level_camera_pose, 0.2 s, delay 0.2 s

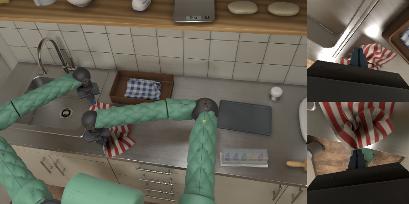R -373 1242 724, 1 100 1, 96 -2 27, 3. L -457 1243 992, 2 100 0, 97 -2 26, 3. Base. Camera 1351, -8 79 61, 100 10 0
R407811431501600501596498527003 L386811498502600500597498526003 B500500500

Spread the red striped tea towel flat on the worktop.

R427796423500600500587500550006 L387797488500600500587500550006
